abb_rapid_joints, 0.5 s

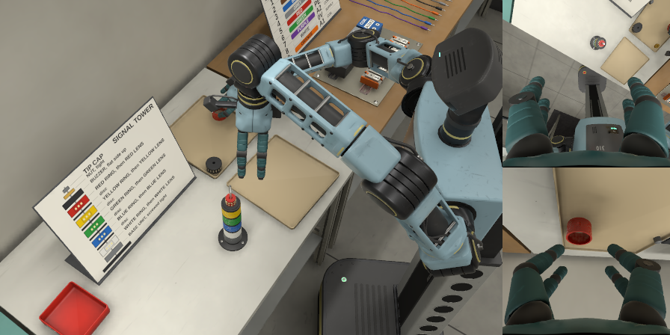R joints 43 60 -52 92 -144 60 146, 609 -400 88, 60 -21 -77, 34 94 0, 59, tips 19 -38 131, 19 38 132, -19 38 131, -19 -38 131. L joints 151 6 -134 55 -26 106 -57, 469 98 515, 0 0 -100, 0 -100 0, 112, tips 19 66 131, 19 -66 131, -19 -66 131, -19 66 131. Torso joints 709. Base. Camera 420 740 1331, 5 -58 -81, -100 -9 0
T_ROB_R: MoveAbsJ [42.6,59.6,-52.3,92.4,-144.1,59.7,145.8], vmax, fine, tool0;
T_ROB_R: g_MoveTo 59.2;
T_ROB_R: Set_thumb [18.9,-37.8,131.3];
T_ROB_R: Set_index [18.6,37.6,131.6];
T_ROB_R: Set_middle [-18.6,37.5,131.2];
T_ROB_R: Set_ring [-18.6,-38.0,131.0];
T_ROB_L: MoveAbsJ [151.0,6.3,-133.8,54.9,-25.7,106.2,-56.9], vmax, fine, tool0;
T_ROB_L: g_MoveTo 111.7;
T_ROB_L: Set_thumb [18.6,66.1,131.0];
T_ROB_L: Set_index [18.6,-66.1,131.0];
T_ROB_L: Set_middle [-18.6,-66.1,131.0];
T_ROB_L: Set_ring [-18.6,66.1,131.0];
Set_torso [708.7];
Set_base [0.0,0.0,0.0];

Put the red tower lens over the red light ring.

T_ROB_R: MoveAbsJ [43.0,58.2,-52.6,89.6,-146.3,60.9,149.0], vmax, fine, tool0;
T_ROB_R: g_MoveTo 59.9;
T_ROB_R: Set_thumb [18.9,-38.0,131.3];
T_ROB_R: Set_index [18.6,37.9,131.7];
T_ROB_R: Set_middle [-18.6,37.7,131.4];
